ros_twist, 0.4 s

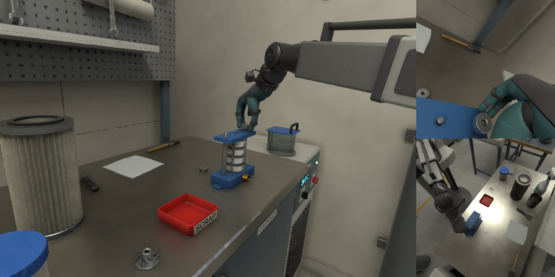R 737 -300 163, -1 2 -100, 93 -37 -2, 36, tips 15 22 122, 24 73 123, 6 74 123, -8 31 78, -18 32 70. Base. Camera 330 340 319, 64 -72 -26, -74 -67 4

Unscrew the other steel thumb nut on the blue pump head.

twist: {linear: {x: 0.003, y: -0.001, z: 0.002}, angular: {x: -0.01, y: 0.01, z: -2.05}}
gripper: {position: 0.035}
thumb: {thumb_x: 0.000, thumb_y: 0.003, thumb_z: 0.000}
index: {index_x: 0.000, index_y: 0.000, index_z: 0.000}
middle: {middle_x: 0.000, middle_y: -0.003, middle_z: 0.000}
ring: {ring_x: 0.000, ring_y: 0.000, ring_z: 0.000}
little: {little_x: 0.000, little_y: -0.001, little_z: -0.003}
cmd_vel: {linear: {x: 0.000, y: 0.000}, angular: {z: 0.000}}
